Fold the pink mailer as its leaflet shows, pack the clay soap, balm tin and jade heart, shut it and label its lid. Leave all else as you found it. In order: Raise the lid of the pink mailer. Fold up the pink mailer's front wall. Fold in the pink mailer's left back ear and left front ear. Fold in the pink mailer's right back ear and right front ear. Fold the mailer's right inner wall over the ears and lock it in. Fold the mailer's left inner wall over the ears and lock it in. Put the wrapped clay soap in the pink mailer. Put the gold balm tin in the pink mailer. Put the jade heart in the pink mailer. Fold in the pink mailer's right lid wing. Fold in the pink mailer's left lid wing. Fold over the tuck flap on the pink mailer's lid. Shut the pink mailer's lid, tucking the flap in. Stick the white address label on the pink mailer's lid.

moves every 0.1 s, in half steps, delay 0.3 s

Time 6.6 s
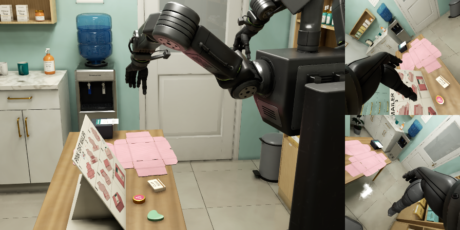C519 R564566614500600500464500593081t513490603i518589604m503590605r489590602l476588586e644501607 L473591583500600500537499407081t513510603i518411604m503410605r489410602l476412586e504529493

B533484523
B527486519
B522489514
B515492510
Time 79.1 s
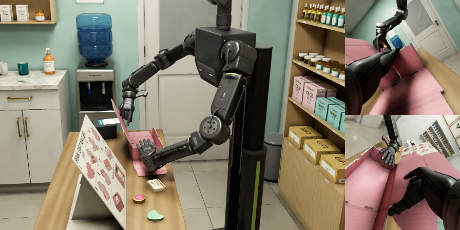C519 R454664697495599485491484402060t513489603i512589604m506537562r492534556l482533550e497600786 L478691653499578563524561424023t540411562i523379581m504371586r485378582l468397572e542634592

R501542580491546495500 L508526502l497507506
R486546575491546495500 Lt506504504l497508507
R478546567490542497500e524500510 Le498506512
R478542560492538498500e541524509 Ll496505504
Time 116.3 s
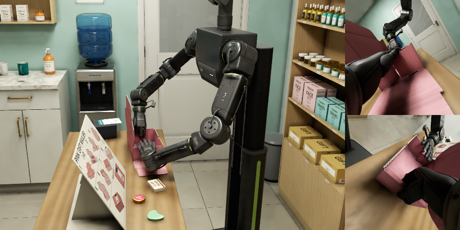C519 R464685703489598516520519404004t511530602i519546602m505547601r491536545l481536543e498616777 L478692653501578563525560424023t540411562i523379581m504371586r485378582l467397572e541635592

R497526501502502492500
R497528501505500491500 Lt507504504
R497530501507500492500 L504522501l498506506
Lt507505504
R497530503
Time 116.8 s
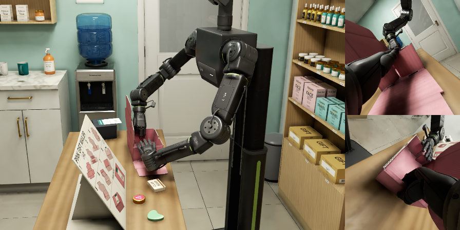C519 R464685703490598517520519404004t511530602i519546602m505546601r491536545l481536543e498616776 L478692653501578563525560424023t540411562i523379581m504371586r485378582l467397572e541635593

Lt506506504
Lt509506504
Lt509505504
R497528503500500494500 Lt508505505
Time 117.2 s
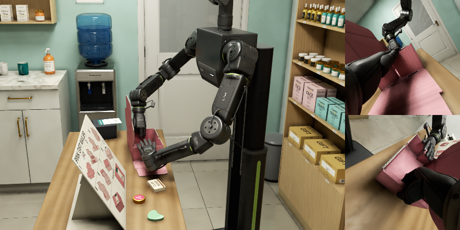C519 R464685703491598520520521404004t511529602i519545601m505546601r491536544l481536543e497617775 L478692653501578563525560424023t540411562i523379581m504371586r485378582l467397572e541635593

hold
Lt505505504
hold
Rt504524489i499497499m500497499 Lt505505505
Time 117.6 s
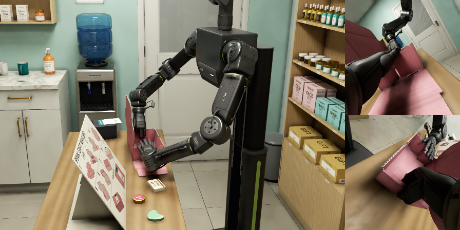C519 R464685703491598520520521404004t512529603i519545601m505546601r491536544l481536543e497617775 L478692653501578563526560425023t542411562i523379581m504371586r485378582l467398572e541635592

R496526505498500493500t504521491i499499500m500499500 Lt505504505
R496526505497500491500t503518493i500500501m500500501
R496526507495502488500t503516494i500501501m500501501 Lt504504505
R494526506496502486500t503515495
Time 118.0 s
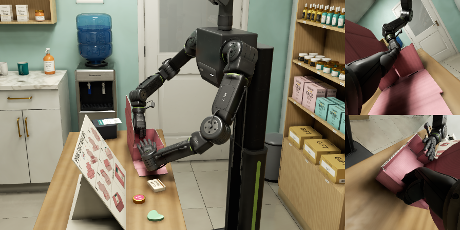C519 R464686702491598520521521404004t512528603i519545601m505546601r491536544l481536543e497617775 L478692653501578563526560425023t541411562i523379581m504371586r485378582l467398572e541635592

Rt503515496m500502501 Lt505505504
R494528506t503514496i500501501
Lt508506505
Lt508506505
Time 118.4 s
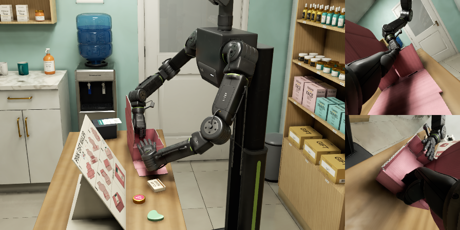C519 R464686702494598518521519404007t511527603i519546602m505546602r492536543l482536543e497617775 L478692653501578563526560425023t541411562i523379581m504371586r485378582l467398572e541635592

Rt502514496
hold
Rm500501500 Ll499505505
R495524509i500501500 Lt507505504
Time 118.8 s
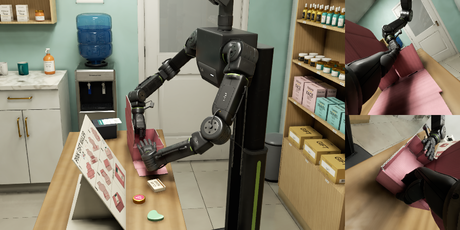C519 R464686702494598518522519404009t512526604i519547603m505548602r492535542l482536543e497617775 L478691653501578563526560425023t541411562i523379581m504371586r485378582l467398573e541635592

Lt506505504
Rt502514496
R493504502500500500500 L493502502500500500500t505504504
Lt507505504
L495504503t506504504l498505505
Rt502515495i500497499m500497500 Lt502502503
Lt499500502l497504503
Lt501501502l498501501
